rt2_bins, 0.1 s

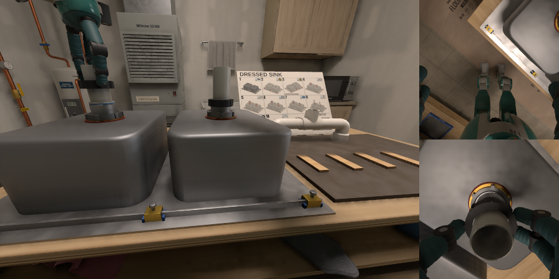R 552 -131 211, 1 1 -100, 100 6 1, 50, tips 0 -34 145, 12 33 147, -12 33 146. L 468 71 349, 0 0 -100, 0 -100 0, 126, tips 0 75 145, 12 -74 147, -12 -74 147. Base. Head -46 20. Camera 172 -67 195, 65 -67 -34, -72 -70 0

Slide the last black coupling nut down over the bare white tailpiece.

0 128 128 122 129 129 128 184 128 128 128 128 128 128 128 128 128 128 128 128 128 128 128 0 128 128 128 128 128 128 128 128 128 128 128 128 128 128
